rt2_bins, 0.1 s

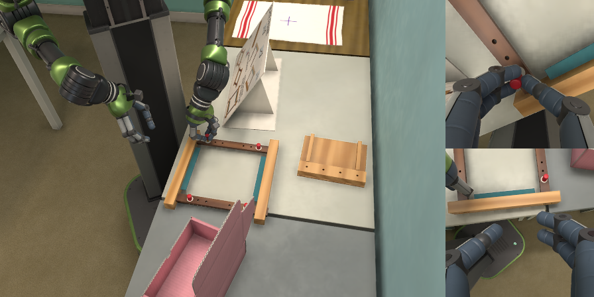R 235 -51 189, 34 36 -87, 82 -57 8, 40, tips 0 -29 145, 12 28 147, -12 28 146. L 191 128 47, -5 10 -99, 27 -96 -11, 1, tips 0 9 145, 12 -7 146, -12 -11 146. Base. Camera 1054 -60 1008, -63 17 -76, 34 94 -6

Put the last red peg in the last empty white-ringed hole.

0 128 128 128 128 128 128 173 128 128 128 128 128 128 128 128 128 128 128 125 128 128 128 255 128 128 128 128 128 128 128 128 128 128 128 128
